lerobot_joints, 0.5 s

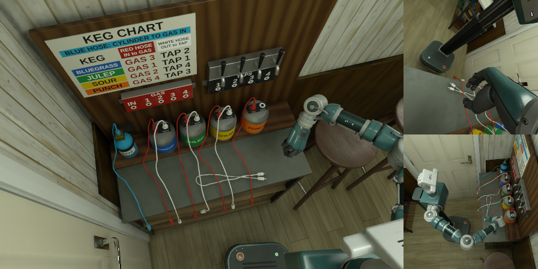R joints 85 29 -99 75 -55 85 47, 519 -38 997, 13 27 -95, -98 20 -7, 27, tips 15 26 124, 23 67 126, 6 67 125, -10 40 66, -21 39 60. Torso joints 794. Base. Camera 100 344 2057, 42 -2 -91, -5 -100 0
{"j1.pos": 85.0, "j2.pos": 28.6, "j3.pos": -98.9, "j4.pos": 75.0, "j5.pos": -55.5, "j6.pos": 85.0, "j7.pos": 46.9, "grip.pos": 28, "thumb_x.pos": 15.2, "thumb_y.pos": 25.7, "thumb_z.pos": 123.9, "index_x.pos": 23.4, "index_y.pos": 67.1, "index_z.pos": 125.8, "middle_x.pos": 6.3, "middle_y.pos": 67.3, "middle_z.pos": 124.8, "ring_x.pos": -9.8, "ring_y.pos": 40.1, "ring_z.pos": 66.0, "little_x.pos": -20.9, "little_y.pos": 39.5, "little_z.pos": 59.6, "t1.pos": 793.7, "forward.pos": 0.0, "left.pos": 0.0, "turn_left.pos": 0.0}

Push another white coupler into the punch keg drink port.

{"j1.pos": 83.0, "j2.pos": 12.8, "j3.pos": -106.8, "j4.pos": 71.3, "j5.pos": -60.1, "j6.pos": 88.3, "j7.pos": 60.6, "grip.pos": 28, "thumb_x.pos": 15.1, "thumb_y.pos": 25.5, "thumb_z.pos": 123.9, "index_x.pos": 23.5, "index_y.pos": 67.1, "index_z.pos": 125.9, "middle_x.pos": 6.3, "middle_y.pos": 67.2, "middle_z.pos": 124.8, "ring_x.pos": -10.0, "ring_y.pos": 40.6, "ring_z.pos": 65.5, "little_x.pos": -20.6, "little_y.pos": 39.5, "little_z.pos": 59.7, "t1.pos": 793.6, "forward.pos": 0.0, "left.pos": 0.2, "turn_left.pos": 0.0}
